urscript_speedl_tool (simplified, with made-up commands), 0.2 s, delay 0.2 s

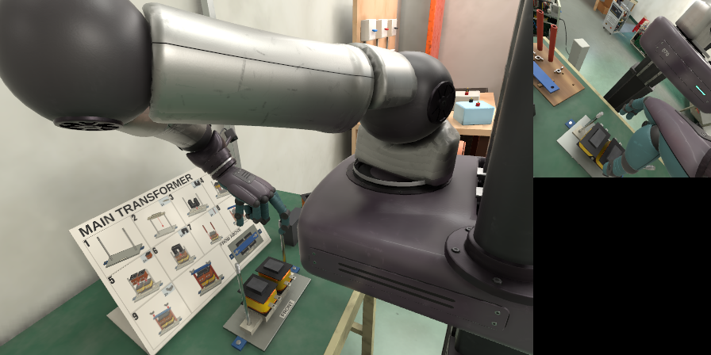R -52 339 508, -1 100 0, 93 1 -36, 84, tips 15 -3 125, 24 96 126, 6 96 125, -10 41 66, -22 39 59. Base. Camera 539, -5 42 91, 99 12 0

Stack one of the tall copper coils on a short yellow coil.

speedl(in_tool([0.058, -0.126, -0.099, -0.03, 0.02, -1.72]), a=5)
rq_move(32)
set_thumb([0.000, 0.000, 0.000])
set_index([0.000, 0.000, 0.000])
set_middle([0.000, 0.000, 0.000])
set_ring([0.000, 0.000, 0.000])
set_little([0.000, 0.000, 0.000])
set_base([0.000, 0.000, 0.00])
